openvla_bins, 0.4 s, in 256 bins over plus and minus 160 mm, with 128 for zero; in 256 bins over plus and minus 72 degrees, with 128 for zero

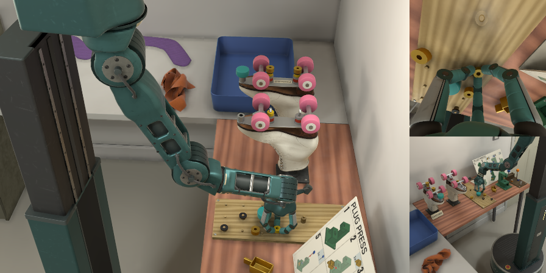R 213 267 1597, 1 77 64, -9 64 -76, 15, tips 0 -15 152, 14 8 152, -13 8 152. Base. Camera 1261, -2 -77 -64

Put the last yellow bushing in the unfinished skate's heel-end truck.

128 114 118 128 128 128 1 128 128 128 128 128 128 128 128 128 128 128 128
